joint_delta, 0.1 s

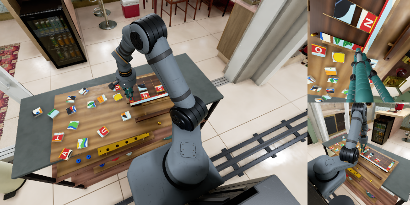R joints 29 -51 36 107 -10 41 40, 541 66 74, 2 2 -100, -50 -87 -3, 14. Torso joints 825. Base. Camera 5 139 767, 52 -22 -82, -39 -92 0

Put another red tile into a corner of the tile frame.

R461482490496514503534536
